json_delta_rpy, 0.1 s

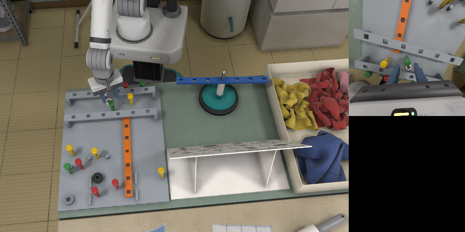R 479 -5 112, 0 0 -100, 55 -84 0, 38. Camera 1157 313 1208, -50 -6 -87, -13 99 1

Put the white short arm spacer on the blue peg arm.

{"arm": {"position": {"x": -0.1, "y": 0.0, "z": -8.0}}}
